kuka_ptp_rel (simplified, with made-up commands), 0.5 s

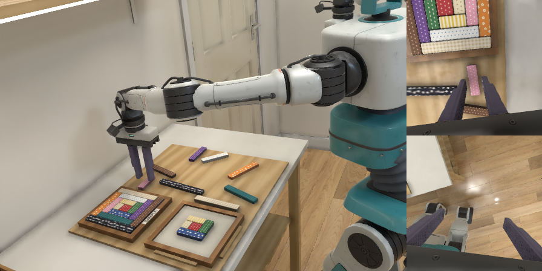R joints 115 54 -88 129 -65 98 -103, 316 -197 251, 0 0 -100, 0 -100 0, 128. L joints 87 56 -101 59 96 -77 121, 535 490 43, 0 0 -100, 88 47 0, 34. Torso joints 354. Camera -473 916 669, 75 -50 -43, -59 -80 -11

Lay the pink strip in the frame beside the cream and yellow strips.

L: PTP_REL {A1 -1.63, A2 -0.17, A3 0.13, A4 -0.37, A5 -0.07, A6 1.49, A7 -0.18}
